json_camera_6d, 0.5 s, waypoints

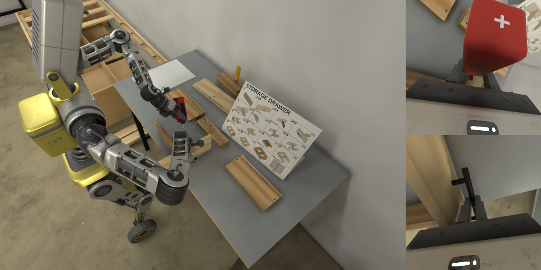R -85 138 1075, 2 59 81, 55 67 -50, 11. L -107 -82 1129, 64 51 57, 67 -1 -74, 42. Base. Camera 1001, 0 -60 -80
{"right": {"position": [-0.085, 0.138, 1.075], "rotation": [0.836, -0.450, 0.313, 0.548, 0.671, -0.500], "gripper": 0.011}, "left": {"position": [-0.107, -0.082, 1.129], "rotation": [0.374, -0.861, 0.346, 0.668, -0.008, -0.744], "gripper": 0.042}, "base": [0.000, 0.000, 0.000]}

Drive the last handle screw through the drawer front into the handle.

{"right": {"position": [-0.085, 0.138, 1.075], "rotation": [0.836, -0.450, 0.313, 0.548, 0.671, -0.500], "gripper": 0.000}, "left": {"position": [-0.130, -0.064, 1.142], "rotation": [0.045, -0.689, 0.723, 0.894, -0.295, -0.338], "gripper": 0.001}, "base": [0.000, 0.000, 0.000]}
